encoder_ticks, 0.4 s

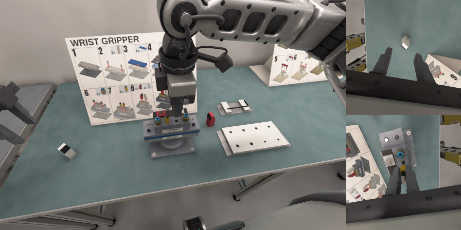R joints 94 33 -82 118 -83 97 0, 351 -84 1041, 0 0 -100, -100 7 0, 11. L joints 125 64 -121 118 -77 84 -46, 379 280 1034, 0 0 -100, 100 -9 0, 46. Torso joints 439. Base. Head -13 50. Camera 115 -18 1308, 63 -15 -76, -23 -97 0
3114,2420,1111,3388,1107,3153,2048,11,3471,2779,666,3386,1174,3003,1521,46,439,0,0,2048,1897,2614

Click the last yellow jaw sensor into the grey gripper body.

3109,2423,1108,3391,1100,3149,2047,0,3471,2779,666,3386,1175,3003,1521,46,439,0,0,2048,1898,2614
